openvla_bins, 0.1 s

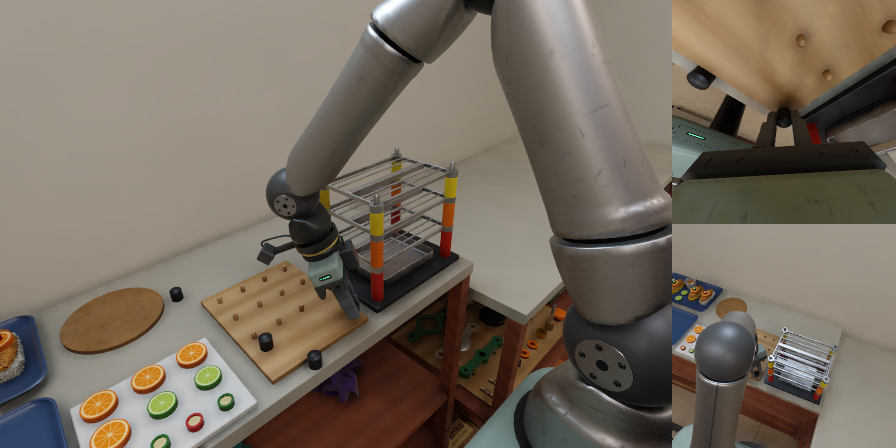R 26 137 664, 39 81 43, -1 -47 88, 21. Base. Camera 471, -5 -88 -47

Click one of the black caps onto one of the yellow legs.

127 116 122 128 128 128 25 128 128 128
